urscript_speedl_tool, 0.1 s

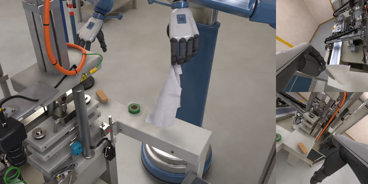R -239 891 1411, 0 100 0, -60 0 -80, 136, tips 21 -15 175, 30 148 177, 6 149 178, -18 150 173, -40 147 146. L 144 685 1054, 1 100 -4, -6 4 100, 0, tips 22 -62 174, 29 -79 178, 6 -75 177, -18 -72 173, -40 -75 155. Camera 1087, 0 63 78, 100 1 0

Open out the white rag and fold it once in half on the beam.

speedl(in_tool([0.000, 0.000, 0.000, 0.00, 0.00, 0.00]), a=5) # right
rq_move(0) # right
set_thumb([0.000, 0.000, 0.000]) # right
set_index([0.000, 0.000, 0.000]) # right
set_middle([0.000, 0.000, 0.000]) # right
set_ring([0.000, 0.000, 0.000]) # right
set_little([0.000, 0.000, 0.000]) # right
speedl(in_tool([0.010, 0.004, -0.036, 0.04, 0.00, 0.10]), a=5) # left
rq_move(255) # left
set_thumb([0.000, 0.000, 0.000]) # left
set_index([0.000, 0.000, 0.000]) # left
set_middle([0.000, 0.000, 0.000]) # left
set_ring([0.000, 0.000, 0.000]) # left
set_little([0.000, 0.000, 0.000]) # left
